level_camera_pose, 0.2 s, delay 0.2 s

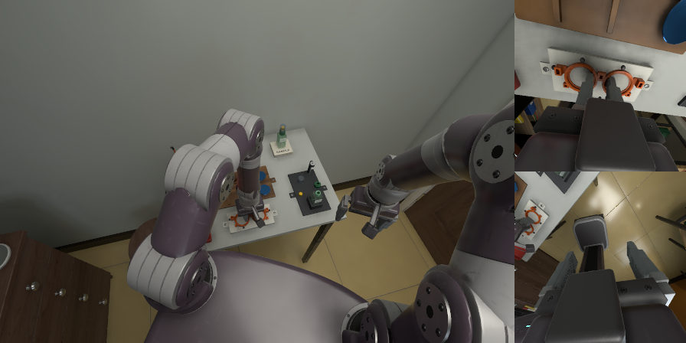R 267 619 255, 0 100 0, 96 0 -29, 94. L -27 902 387, 0 100 1, 97 0 25, 27. Base. Camera 931, 0 84 55, 100 0 0
R567655314500600500596500471094 L493726347500600501597500525027 B500500500

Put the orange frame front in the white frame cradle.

L493726347500600501597500525038
